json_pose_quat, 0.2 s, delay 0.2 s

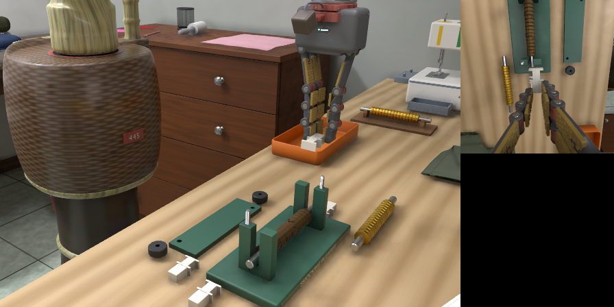R 731 -31 157, 0 0 -100, -100 -9 0, 15. Camera 1055 -620 383, -61 70 -38, 75 66 1
{"arm": {"position": [0.731, -0.031, 0.157], "rotation": [0.000, 0.738, -0.674, -0.001], "gripper": 0.015}}

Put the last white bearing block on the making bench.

{"arm": {"position": [0.687, 0.009, 0.096], "rotation": [0.002, 0.738, -0.675, -0.002], "gripper": 0.009}}
